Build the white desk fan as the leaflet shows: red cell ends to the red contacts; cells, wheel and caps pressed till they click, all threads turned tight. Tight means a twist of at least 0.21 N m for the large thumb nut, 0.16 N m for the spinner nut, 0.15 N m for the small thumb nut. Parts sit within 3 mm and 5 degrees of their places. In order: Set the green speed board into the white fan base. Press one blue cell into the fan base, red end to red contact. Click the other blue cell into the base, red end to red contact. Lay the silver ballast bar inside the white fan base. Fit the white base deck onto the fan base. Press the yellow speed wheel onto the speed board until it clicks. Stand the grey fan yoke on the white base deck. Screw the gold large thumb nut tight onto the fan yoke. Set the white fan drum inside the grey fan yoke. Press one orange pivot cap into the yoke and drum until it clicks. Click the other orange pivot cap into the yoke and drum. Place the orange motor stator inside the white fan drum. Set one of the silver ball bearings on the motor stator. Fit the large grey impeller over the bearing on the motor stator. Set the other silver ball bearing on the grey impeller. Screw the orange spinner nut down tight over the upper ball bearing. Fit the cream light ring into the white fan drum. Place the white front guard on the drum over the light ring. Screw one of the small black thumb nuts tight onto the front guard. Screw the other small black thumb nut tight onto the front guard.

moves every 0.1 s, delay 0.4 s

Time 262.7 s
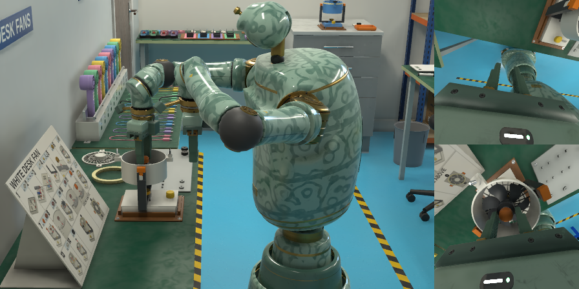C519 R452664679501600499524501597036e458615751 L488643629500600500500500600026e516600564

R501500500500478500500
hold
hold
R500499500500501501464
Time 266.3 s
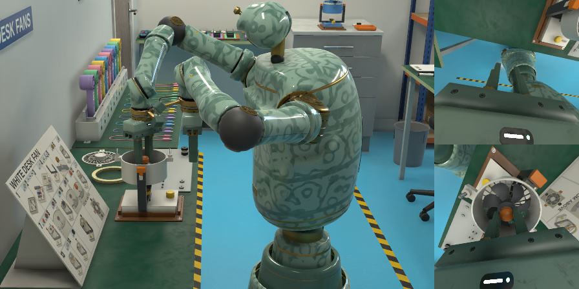C519 R452665679501600499429500429027e467580744 L488643629500600500500500600026e516600564

hold
R500499500
hold
R500499500500499500510
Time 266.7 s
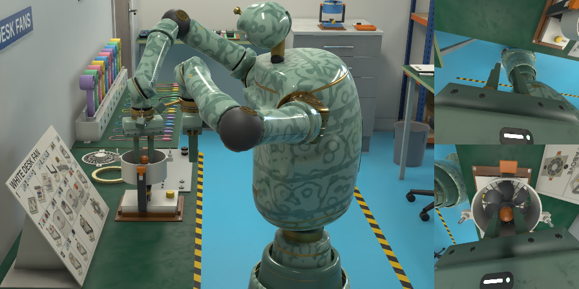C519 R452665679501600499404501472027e471574739 L488643629500600500500500600026e516600564

R500499500500499500509
R501499500500500500500
hold
R501499501500496500500
R500499501500488500500
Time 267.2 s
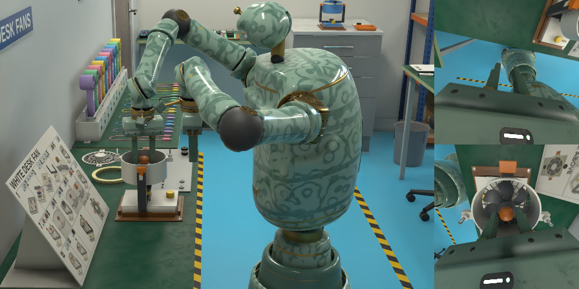C519 R452665679501600499404501472037e471573739 L488643629500600500500500600026e516600564

R500499500500475500500
R501500500500459500500
R501500500500449500500
R500500501500446500500
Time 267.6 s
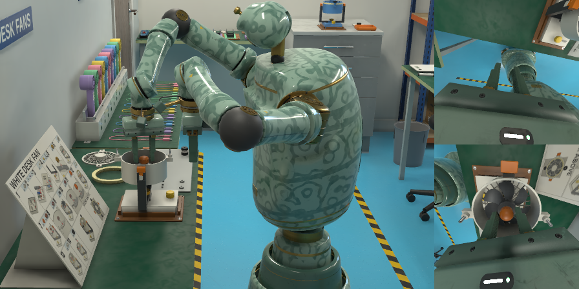C519 R452665679501600499405501468036e471573739 L488643629500600500500500600026e516600564

R500500501500446500500
R500500500501445500500
R501500500501445500500
R501500500500445500500
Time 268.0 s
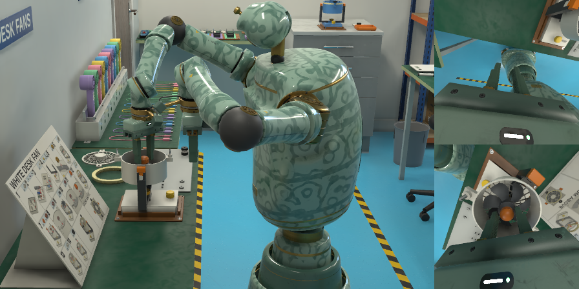C519 R452665679501600499441500419036e467579744 L488643629500600500500500600026e516600564

R501500500500445500500
R500500500500445500500
R500500500500446500500
R501500501500445500500
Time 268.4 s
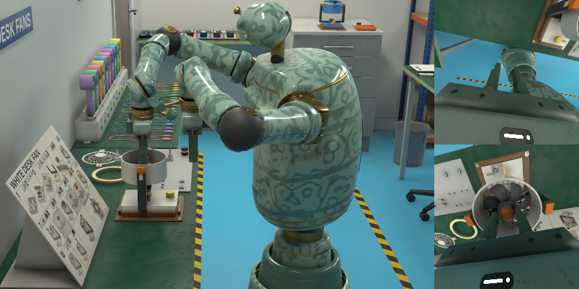C519 R452665679501600499517499402036e463588748 L488643629500600500500500600026e516600564

R501500501501445500500
R501500500501445501500
R501500499500445500500
R501500500500445500500
